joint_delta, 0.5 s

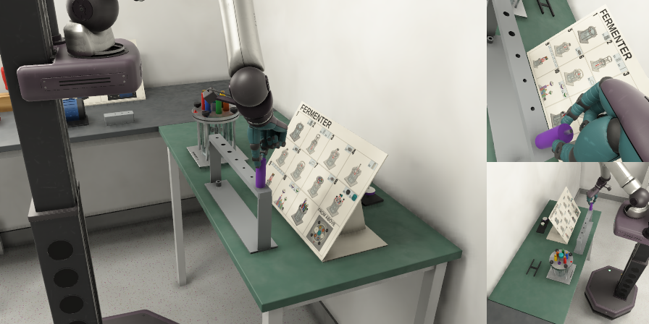R joints 25 61 -32 101 -101 -66 23, 396 -230 244, -1 0 -100, 64 77 -1, 9, tips 15 28 124, 16 62 125, 6 44 69, -10 40 61, -21 40 55. Torso joints 978. Base. Camera 75 -1169 711, 26 86 -43, 96 -28 0

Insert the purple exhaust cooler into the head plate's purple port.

R408356462597445499558491t501514496i502486496m500500495r500501496l500501497 B500500500
